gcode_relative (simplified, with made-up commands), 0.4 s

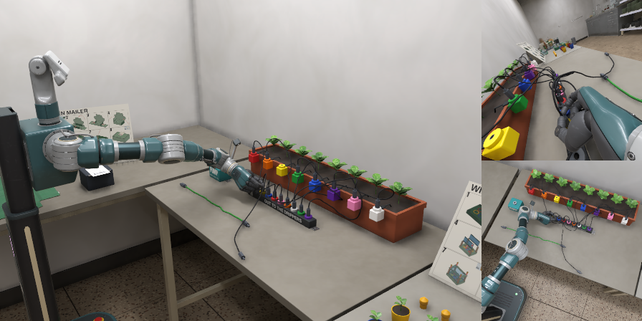R 764 -293 62, 75 -42 -51, -50 -87 0, 0, tips 18 39 106, 19 56 108, 7 45 63, -10 41 57, -22 41 51. Base. Camera -273 -1714 836, 51 78 -35, 83 -56 -4

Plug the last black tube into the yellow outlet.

G91 G1 X0.4 Y0.3 Z-0.8 A0.0 B0.0 C0.0 S15.3
M100 (thumb) -1.3 -16.0 1.3
M100 (index) -2.2 16.9 1.2
M100 (middle) 0.0 -1.6 6.9
M100 (ring) 0.4 -1.2 8.0
M100 (little) -0.3 -1.2 5.1
